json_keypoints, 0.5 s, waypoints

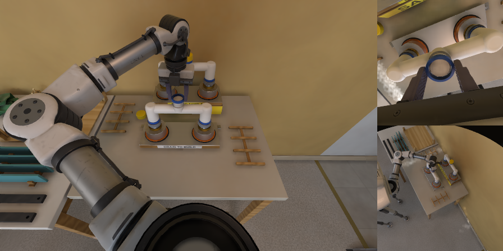R 718 103 1041, 0 0 -100, -2 -100 0, 49. Base. Camera 248 9 1421, 66 8 -75, 11 -99 0
{"arm": {"points": [717.7, 102.4, 1161.1, 718.7, 137.2, 1041.2, 717.5, 68.6, 1040.9]}, "base": [0.0, 0.0, 0.000]}

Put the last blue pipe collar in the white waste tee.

{"arm": {"points": [717.6, 102.3, 1147.8, 718.5, 135.3, 1028.0, 717.4, 70.4, 1027.7]}, "base": [0.2, 0.1, 0.000]}
